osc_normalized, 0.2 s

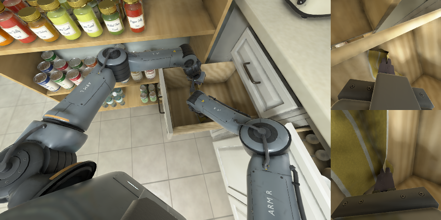R 582 -105 478, 43 -46 -78, 59 -52 62, 2. L 688 64 579, 41 -28 -87, 7 -94 33, 2. Base. Head 31 69. Camera 208 29 1184, 31 19 -93, 52 -85 0

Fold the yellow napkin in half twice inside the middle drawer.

[-0.002, 0.001, 0.001, 0.000, 0.000, 0.000, 1.00, 0.000, 0.000, 0.000, 0.000, 0.000, 0.000, 1.00, 0.000, 0.000, 0.000, 0.000, 0.000]
